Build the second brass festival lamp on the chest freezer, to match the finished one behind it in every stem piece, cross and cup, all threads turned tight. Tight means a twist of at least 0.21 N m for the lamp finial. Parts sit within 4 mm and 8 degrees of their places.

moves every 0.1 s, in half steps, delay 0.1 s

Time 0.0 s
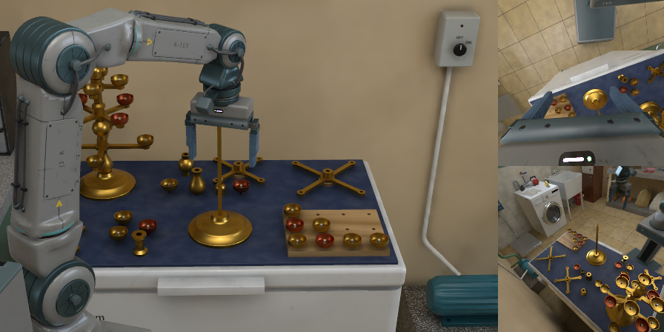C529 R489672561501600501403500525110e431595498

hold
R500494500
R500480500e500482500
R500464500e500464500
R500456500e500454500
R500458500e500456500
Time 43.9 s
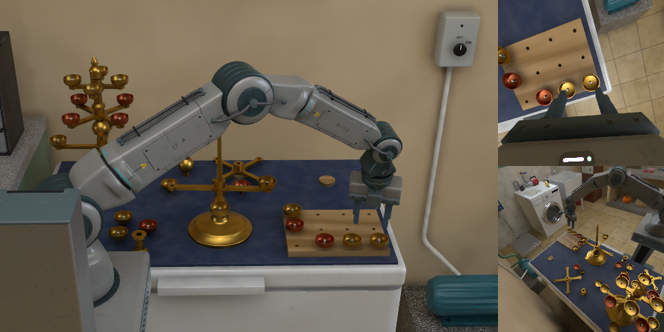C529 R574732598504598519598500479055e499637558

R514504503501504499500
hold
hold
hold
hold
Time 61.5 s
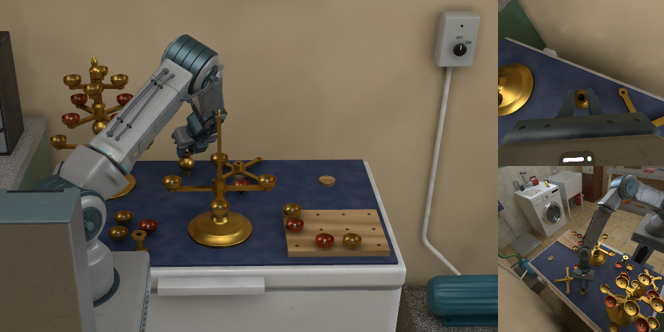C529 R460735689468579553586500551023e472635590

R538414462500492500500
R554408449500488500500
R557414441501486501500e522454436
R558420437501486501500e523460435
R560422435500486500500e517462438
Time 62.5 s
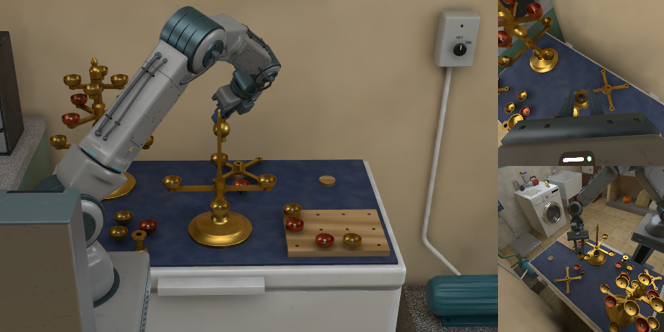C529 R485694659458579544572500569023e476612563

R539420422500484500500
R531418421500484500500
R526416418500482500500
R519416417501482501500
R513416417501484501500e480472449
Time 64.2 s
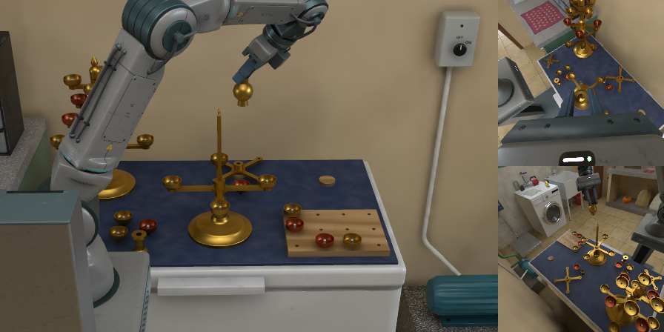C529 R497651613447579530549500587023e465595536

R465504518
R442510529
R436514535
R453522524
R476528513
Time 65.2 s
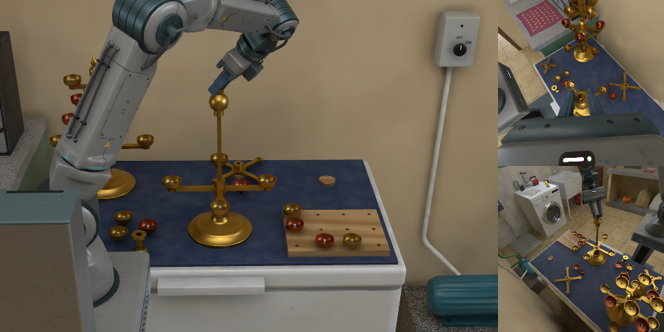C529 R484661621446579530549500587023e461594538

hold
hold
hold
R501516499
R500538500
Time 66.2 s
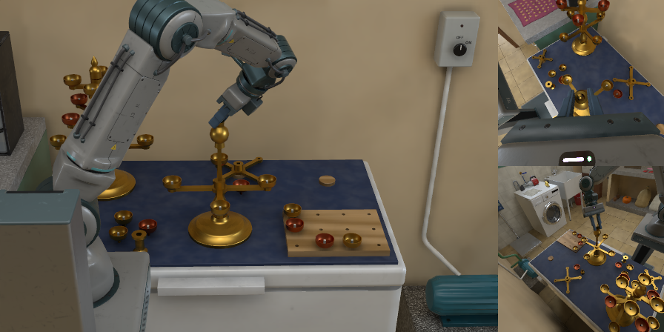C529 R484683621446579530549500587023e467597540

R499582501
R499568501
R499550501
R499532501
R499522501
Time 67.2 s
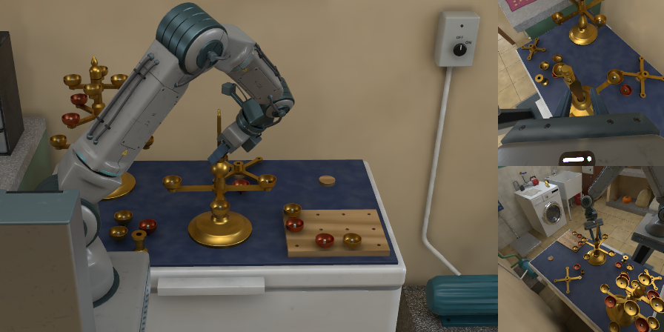C529 R484703621446579530549500587046e477605544

hold
R503496497
R510484493
R524470487
R545460486500506500500
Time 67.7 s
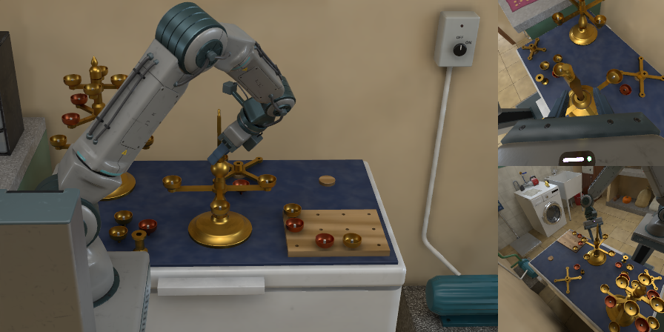C529 R485701620447579530549500587046e477605543

R562464495500512500500
R566496522500518500500
R559534551501524501500e544542521
R543554578500526503500e546552538
R531556591500524500500e538554550
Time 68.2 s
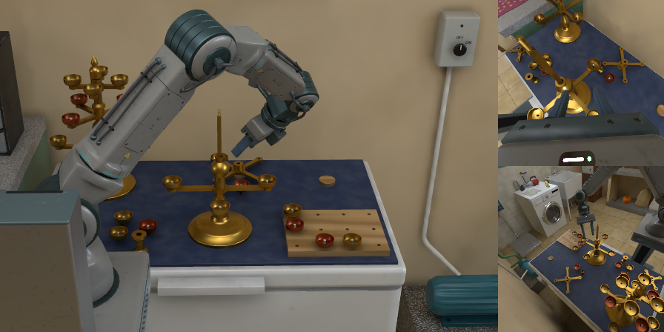C529 R500700625451578538561500579046e481608544

R519554599500520500500
R514552602501518499500
R508550602503516500500
R502550602503516500500
R495554600503518503500
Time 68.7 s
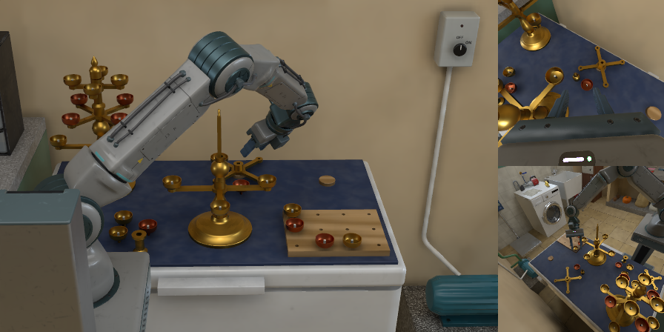C529 R504714651457578546573500568046e488622559

R492558598506518503500
R488562593507518504500
R483564588507518504500
R481562572508516503500
R483552554508514503500
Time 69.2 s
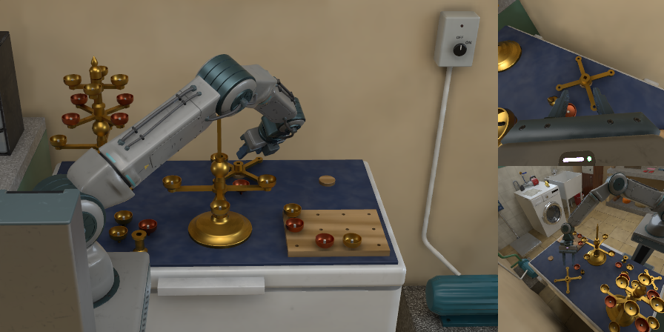C529 R502729675462574555583501556046e490639575

R487534532507510504500e511536509
R493518518
R497506506503502500500
hold
hold
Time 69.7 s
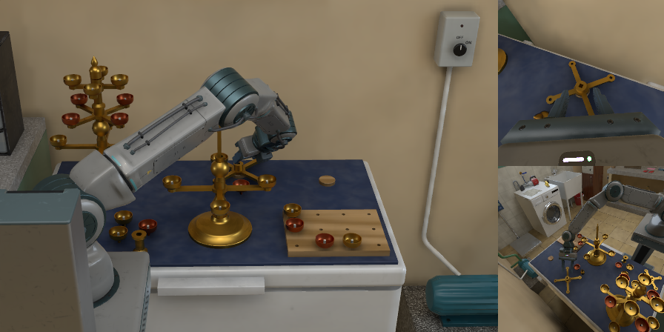C529 R500736681464571561586500551046e491647578

hold
hold
R494510508
R489522517
R483534525
R481536530
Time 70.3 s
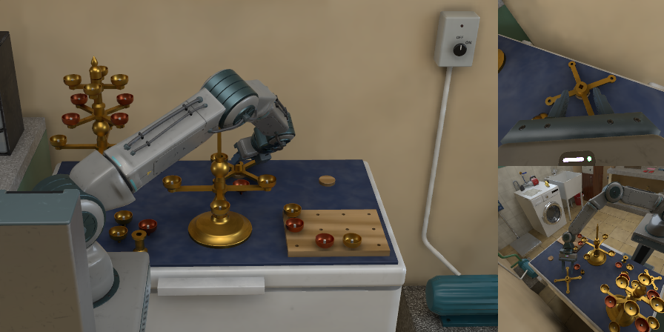C529 R499738683464571561586500551046e491649580

R484532527
R489522520
R494510508
hold
R500500500
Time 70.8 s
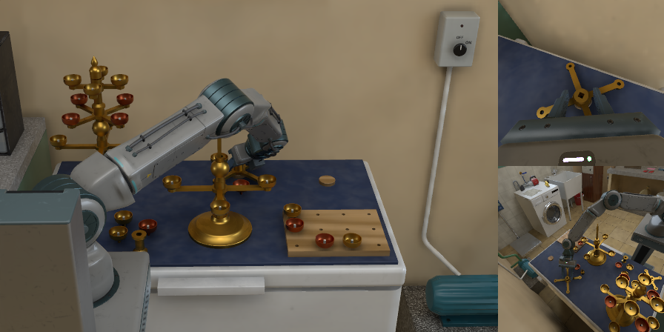C529 R495745689464571561586500551046e489656585

hold
R499500501500500500460
R500500500500500500460
R500500500500500500462
hold
R499496499
R499480499
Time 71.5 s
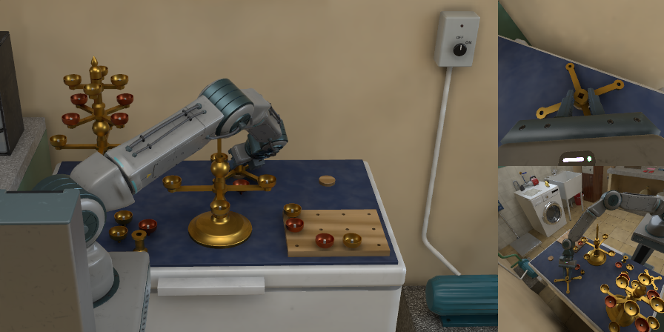C529 R495745689464571561586500551026e489656585

R500456500
R500422497
R500400489
R500388480500498500500
R500388475
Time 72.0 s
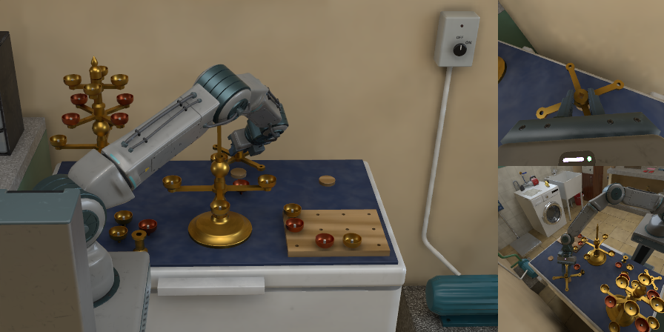C529 R495731688464571561586500551026e487645582

R499392467500498500500
R497394458500496500500e488426450
R496398448
R497402441501496501500
R495406435501496501500
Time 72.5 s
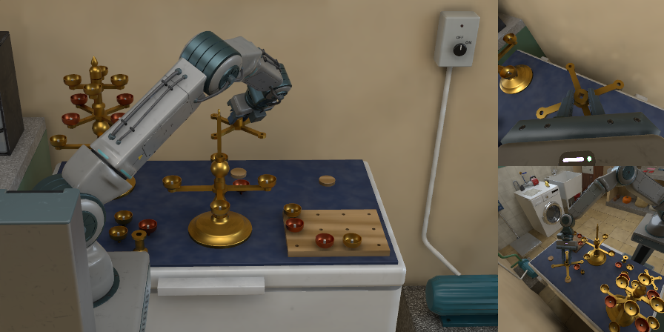C529 R494704678463571560585500553026e482625571

R495410429500496500500
R492414424500496500500
R490418419501496501500
R491424417501496501500
R488426414
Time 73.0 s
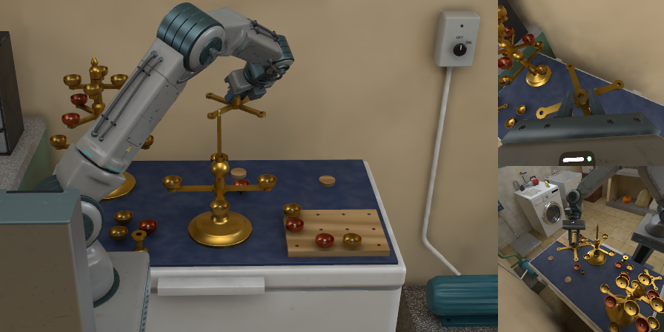C529 R493681659461571559583500556026e475607555

R485428414
R482430411500500500500
R482436408500504500500
R486444404500506500500
R496462400500506500500
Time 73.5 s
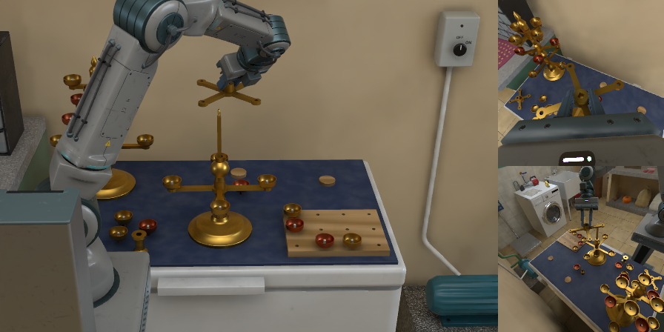C529 R489664636461571559584500555026e458593538

R509480395499504501500
R520498404500504503500e470488467
R526506421
R521508445
R514506469
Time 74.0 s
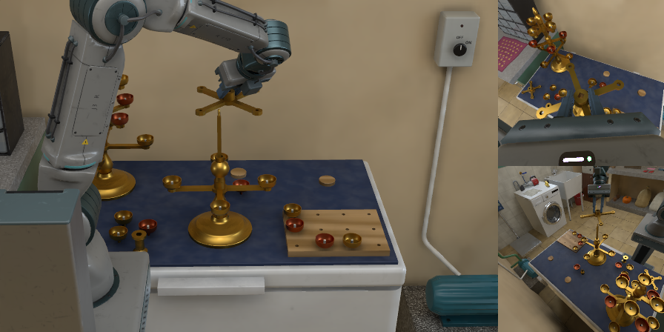C529 R491659612464571561586500551026e446587528

R506504486
R504500493
hold
R501498499
hold
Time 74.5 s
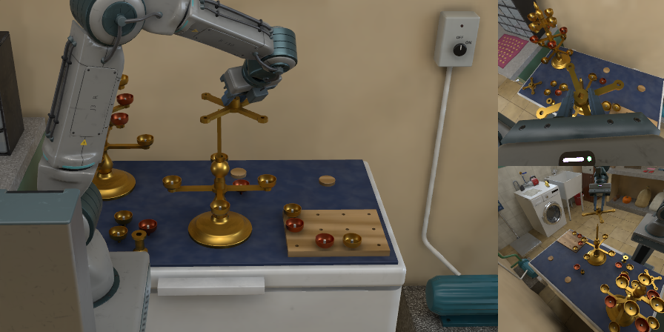C529 R493661607463571561586500551026e446587528

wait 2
R490500516
R477504534
R464510555
R460514562
R470522547
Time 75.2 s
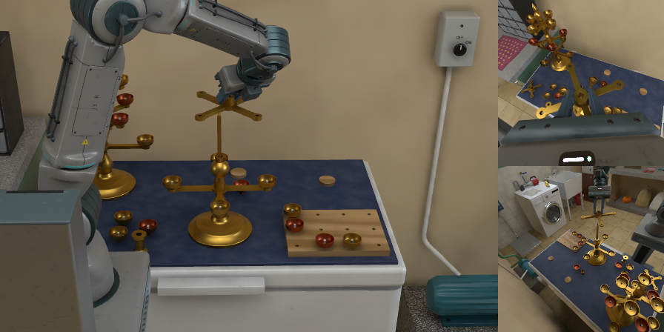C529 R489662614464571561586500551026e446587529

R483528523
R494530506
R499530501
R500528500
R500524497
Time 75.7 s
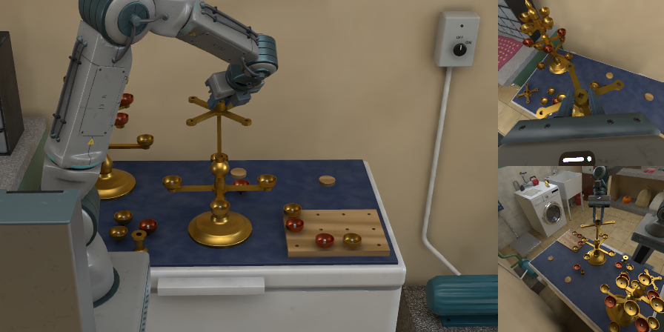C529 R485669621464571561586500551026e449588532

R500514497
hold
hold
hold
R500512500
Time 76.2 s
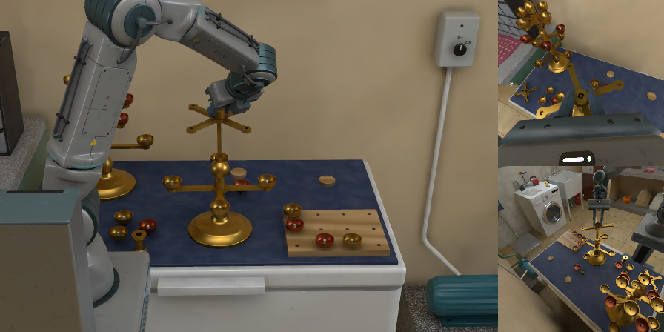C529 R485673621464571561586500551026e451589532

R500530500
R500550500e534512500
R500564500e544518502
R500570500e548520506
R500566500e544522507
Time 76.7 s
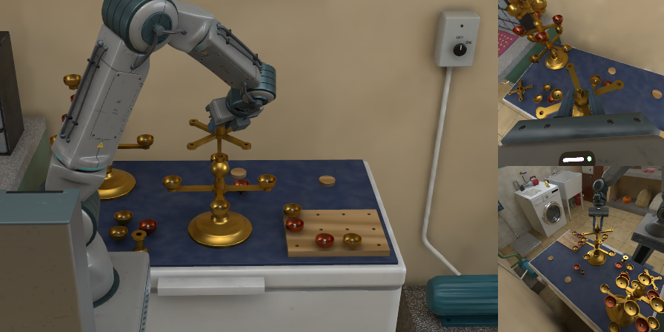C529 R485685621463571561586500551026e458591532

R499550499e534518506
R499534499e524514504
R499520499
R500516500
R500508500
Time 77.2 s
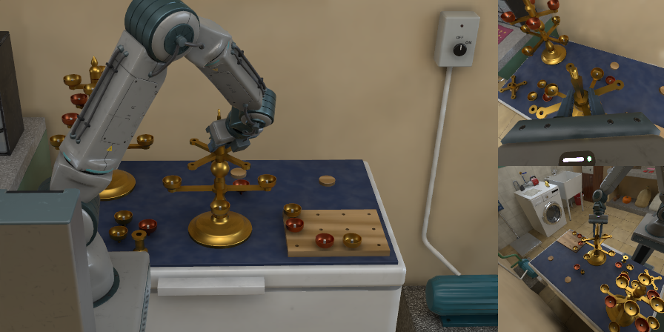C529 R485696621464571561586500551026e466596534

hold
hold
R500504500500500500529
hold
hold
hold
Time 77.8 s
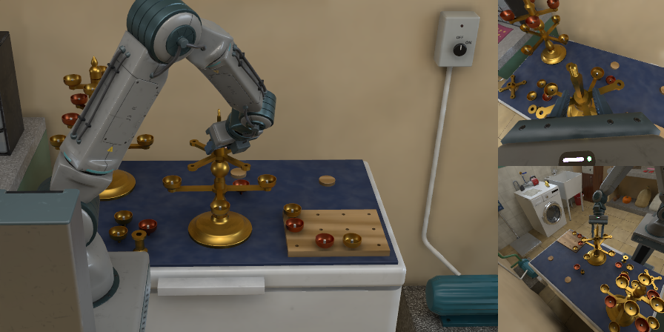C529 R485697621464571561586500551056e467596534

R503492494
R511480483
R530466473497502497500
R555456465492508494500
R579462466484512493500
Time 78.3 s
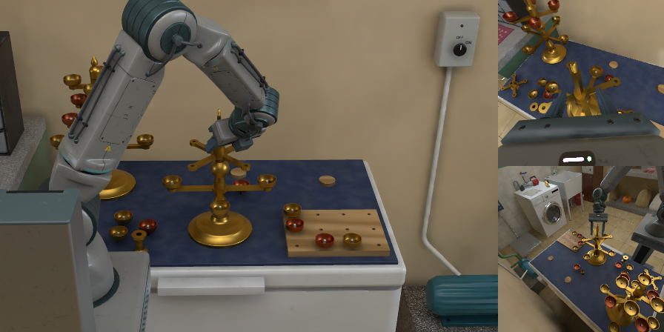C529 R488693618464571560586500551055e464595533

R596480472480516491500
R602510484479518490500
R599540492479516490500e547526521
R586564499480514491500e558536527
R575582502484512493500e559542531
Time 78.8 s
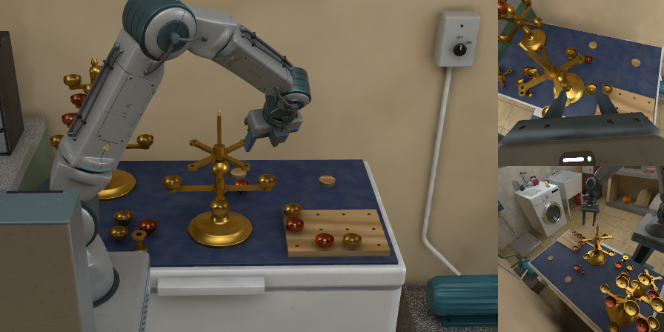C529 R511691612478583552592500539055e467596535

R561592502486512494500e558546533
R548598503489510494500
R540602503490508496500
R533604502492506497500
R525596500493504496500
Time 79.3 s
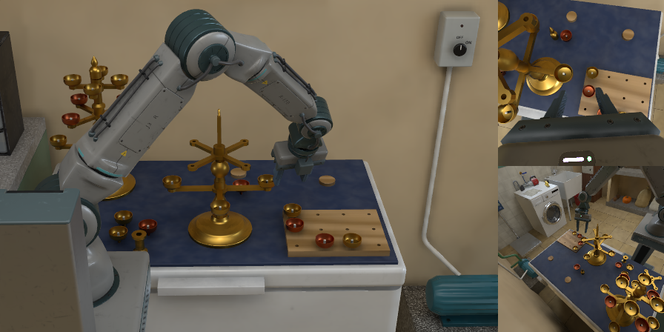C529 R527715612486589543595501530055e482609543

R518580499494504497500
R510556499
R503534500499502499500
R501516499
hold
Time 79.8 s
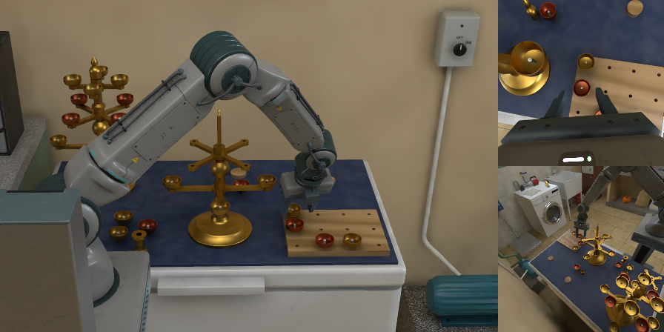C529 R532733612489591539596500527055e490619549

R500500500
hold
hold
hold
R499514504
R497528511
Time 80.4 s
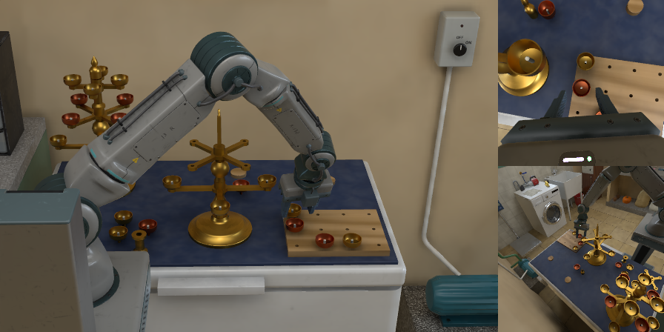C529 R532734612489591539596500527055e490619549

R497540517
R496544518
R494540517
R496528513e511522506
R499514507e507512499
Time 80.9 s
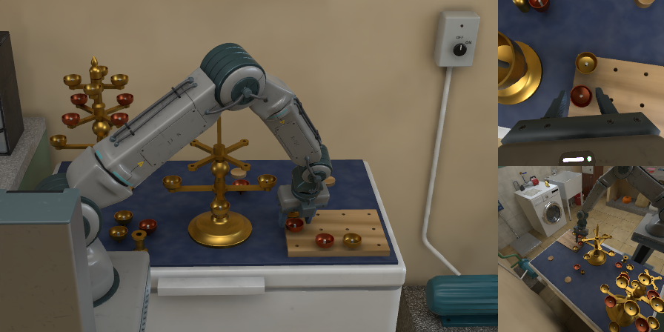C529 R531744616489591539596500527055e494625553

hold
hold
hold
R499500499500500500460
R500500500500500500460
R500498500500500500460
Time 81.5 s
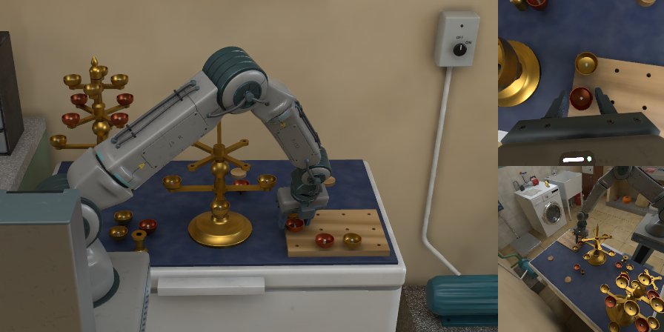C529 R530746617489591539596500527042e495627553

R500500500500500500490
R500490500500500500490
R500472500500500500490
R493448493500494500500
R482428482500486500500
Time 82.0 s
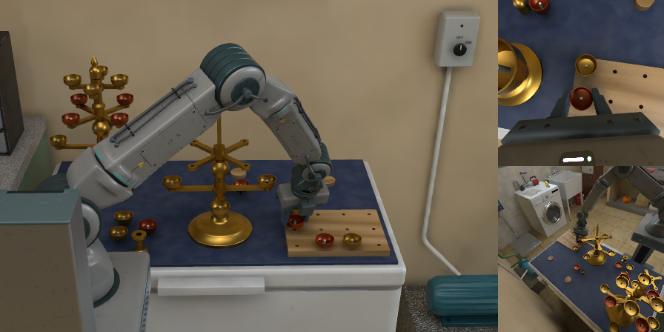C529 R530742617489591539596500527042e494625553

R472414469500480500500
R466408463500476500500
R462406462500474500500
R461406463499472501500
R461404463500472503500e451448462
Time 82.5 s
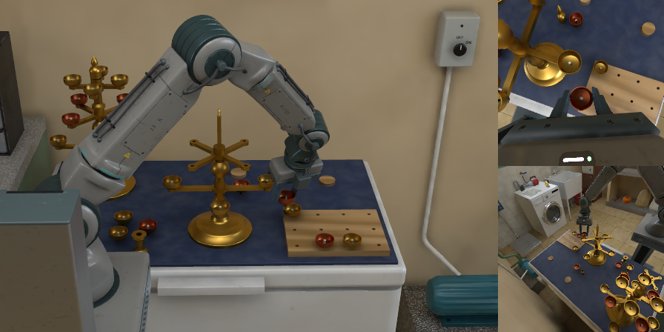C529 R522719608482591536589499546042e483610545

R461404466501472501500e451452462
R458404472500472500500e445456470
R452406483499472501500e442460479
R452416491499476501500
R458432497501482501500
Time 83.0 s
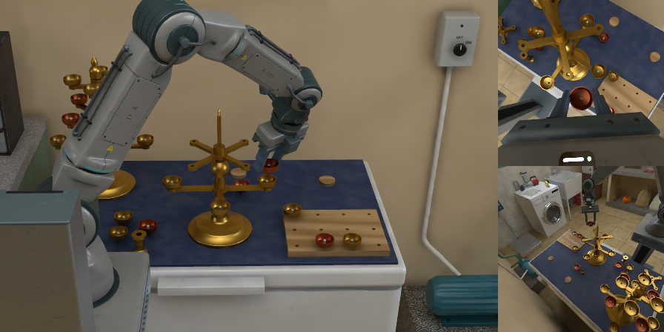C529 R511694601474591531575500566042e468598537

R470454501501488501500
R483474503
R493488501499496501500
hold
hold
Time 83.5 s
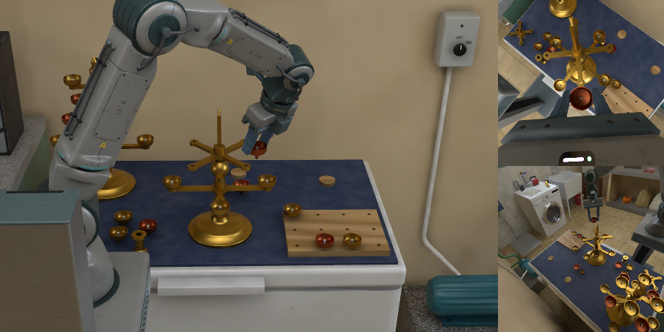C529 R505686601470591528570500572042e461593535

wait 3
R489506511
R479512521
R472520528
R473526524
R482530515
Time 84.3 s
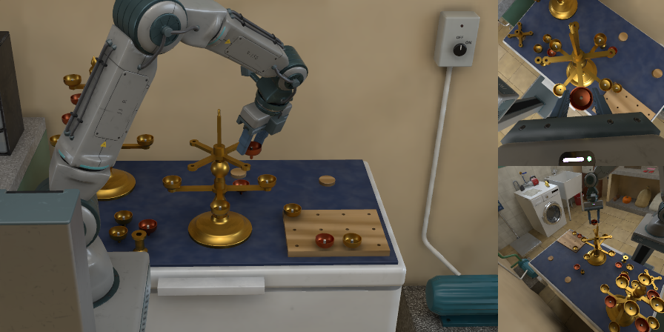C529 R502688605471591528570500572042e461594537

R494530506
R500528500
R500524500
R500514500
hold
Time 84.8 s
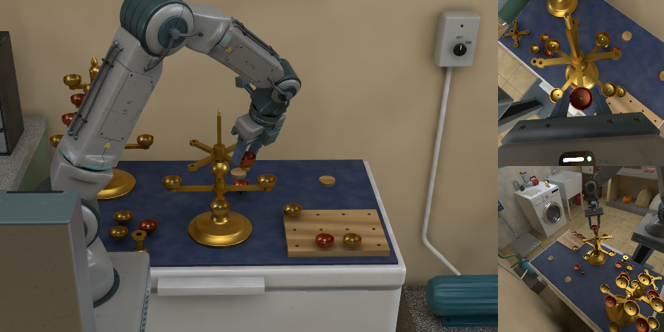C529 R499696607470591528570500572042e464595539

hold
R499500499500500500513
hold
hold
hold
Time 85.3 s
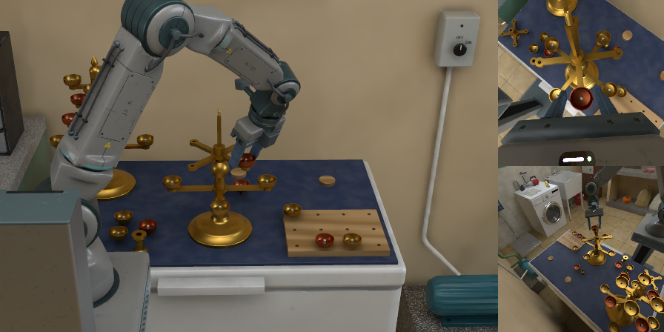C529 R499697606470591528570500572055e464595539

R501496501
R506482500
R511464503500498500500
R514454531501490499500
R514454568500480500500
R512470598500474500500e545536548
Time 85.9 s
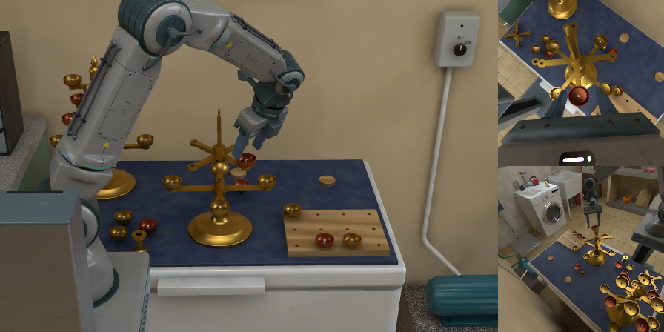C529 R501690609470591528568500574055e463595539

R509486609500472500500e552548561
R507502609500472500500e552558572
R504516609499474499500e546566581
R502534605501476499500
R502548596501476499500
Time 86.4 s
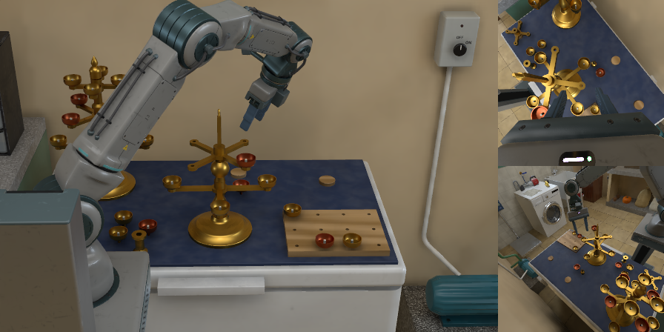C529 R503687636464592519548501588055e475608557

R501566586501478499500
R500580576500480500500
R497594559500484500500
R496602544503488500500
R493606527503490500500
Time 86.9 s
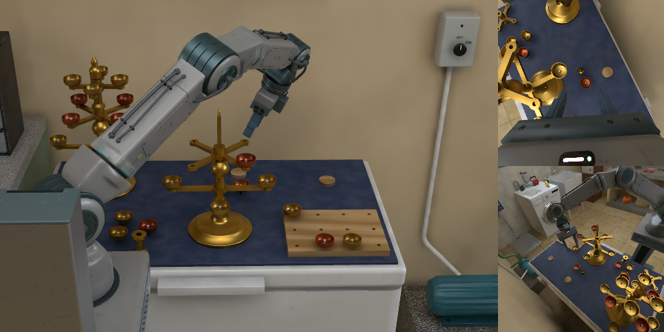C529 R503705657461592511530501595055e482631578

R490608513
R490598501500498500500e516544510
R490580496
R494552494
R496528496
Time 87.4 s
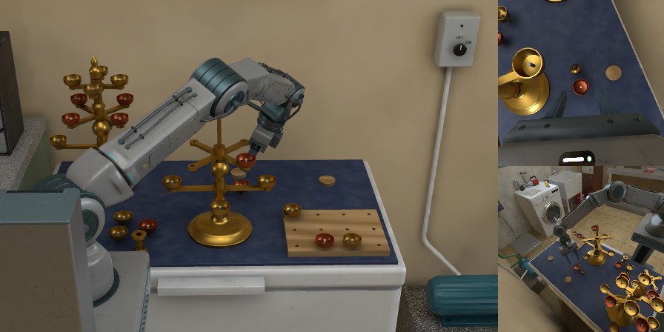C529 R501731661460591510525500597055e486645583

R499510496
hold
hold
hold
hold
R494514503
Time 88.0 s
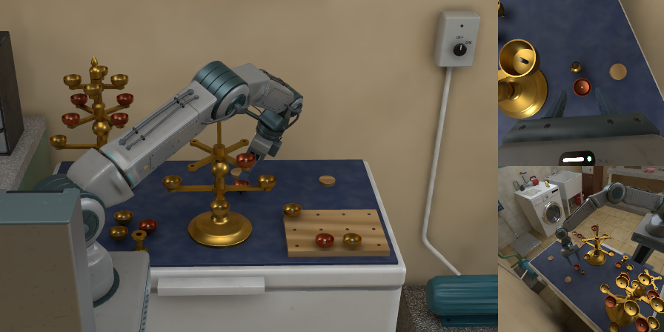C529 R501735660461591510525500597055e486646583

R490528504
R483542506
R483546506
R484540504
R487528504
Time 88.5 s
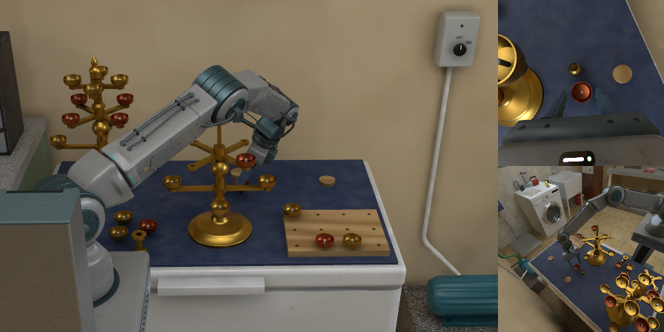C529 R498743661461591510525500597055e486649585

R492514500
hold
R500500500
hold
R500500500500498500460
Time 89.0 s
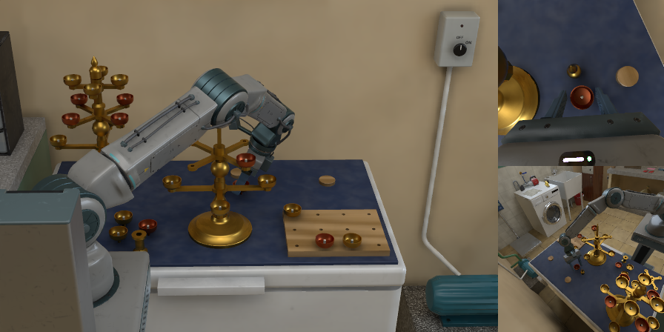C529 R496746661461591510525500597055e486651586

R500498500500498500460
R500498500500500500460
R500500500500500500490
R500496500500500500490
R500478500500500500490
